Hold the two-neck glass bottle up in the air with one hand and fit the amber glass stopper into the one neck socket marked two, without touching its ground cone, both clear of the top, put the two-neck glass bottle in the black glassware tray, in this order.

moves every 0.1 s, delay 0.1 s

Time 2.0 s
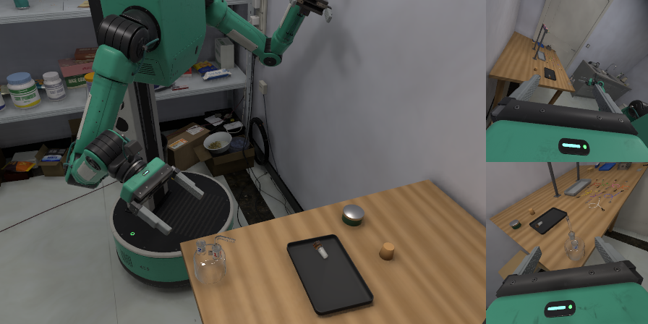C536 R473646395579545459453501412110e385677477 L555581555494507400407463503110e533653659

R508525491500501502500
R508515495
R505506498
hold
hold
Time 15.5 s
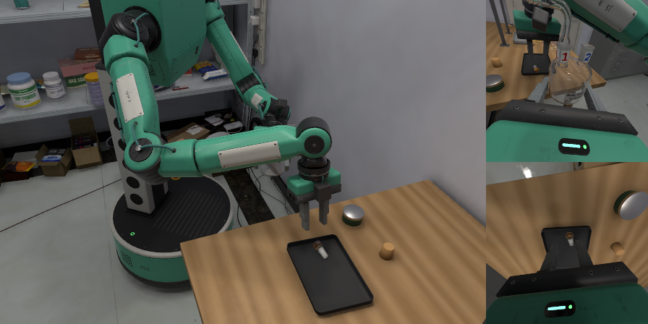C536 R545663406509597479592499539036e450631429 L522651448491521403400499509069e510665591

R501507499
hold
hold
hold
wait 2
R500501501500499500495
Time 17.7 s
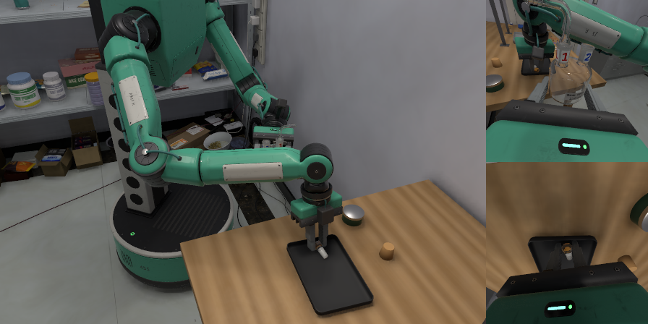C536 R548677404510597478591500542021e451634432 L522650448491521403400499509069e510665591

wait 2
R499495501
R499491501
R499484503501501499500
R498478505503502498500
R495473508506505497500e499498499
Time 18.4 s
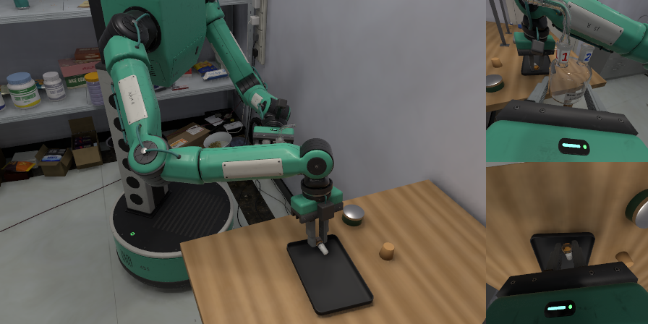C536 R548673404510597479591499541020e451633431 L522650448491521403400499509069e510665591

R492470512509509496500
R490469515511511495500
R489469516513512494500
R489470517513513494500
R490470518514513494500
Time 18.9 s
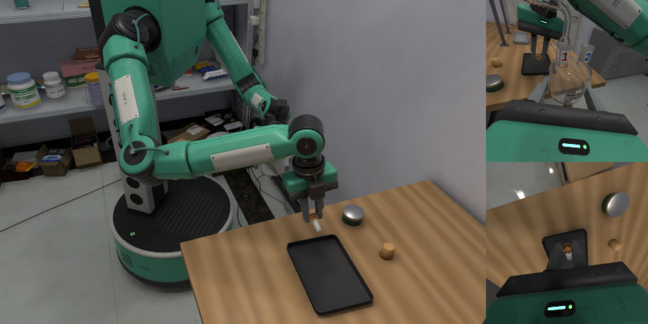C536 R543658410517598495596484523020e447632429 L522650448491521403400499509069e510665591

R490472518514512494500
R489473517514512494500
R490474517513513494500e485496494
R490475517513513494500
R490475516514512494500
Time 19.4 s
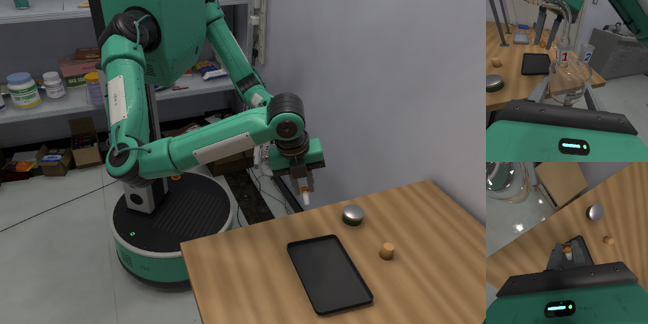C536 R539644419529595512596471495020e440632427 L522651448491521403400499509069e510665591

R490477516514512494500
R490478516514513494500
R490479517513513494500
R490480517513513493500
R490481516513512493500
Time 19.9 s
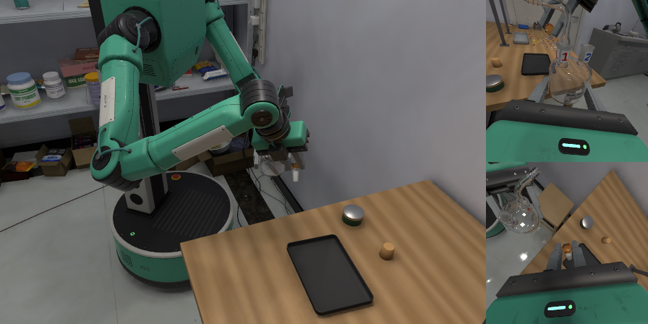C536 R534633427544586526587465466020e432633426 L522650448491521403400499509069e510665591

R490482516514512494500e486513505
R491483515514512494500
R491485516514513494500
R490485515513513494500
R490486515513512494500
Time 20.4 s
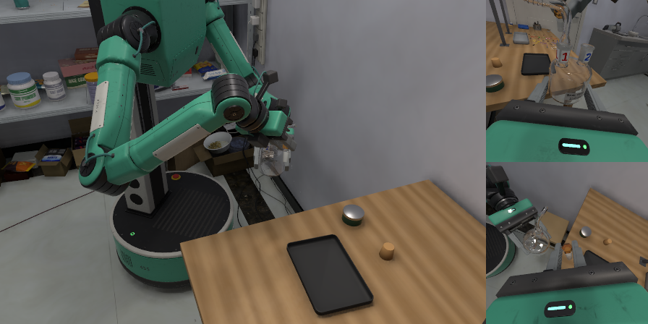C536 R529625434561572533572468439020e423639428 L522650448491521403400499509069e510665591

R490487515513512493500
R490489515514513493500e488524516
R490490515514513494500
R490491514513512494500
R490492514513512494500
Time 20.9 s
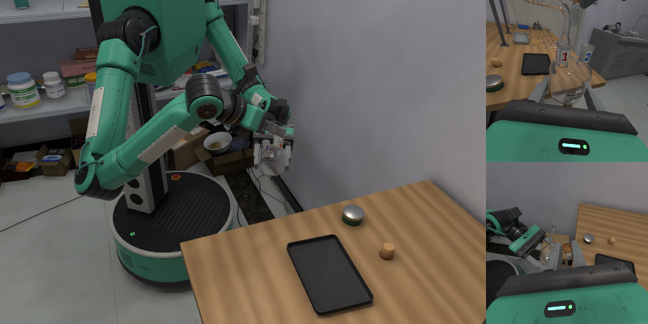C536 R524619441576556533552478418020e415650435 L522650448491521403400499509069e510665591

R490494514513513493500
R490495513513513493500
R491497513512512494500
R493499511511510495500
R496505509508507496500
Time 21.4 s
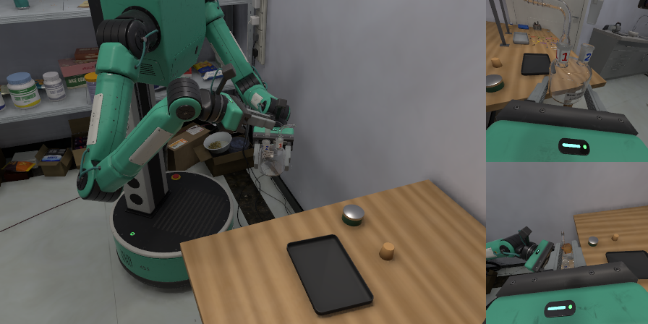C536 R520617448588540526530494405020e409662446 L522650448491521403400499509069e510665591

R498509506504504498500
R500509503e500510512
R501506502e502506507
R501503502500500500500e501503503
hold
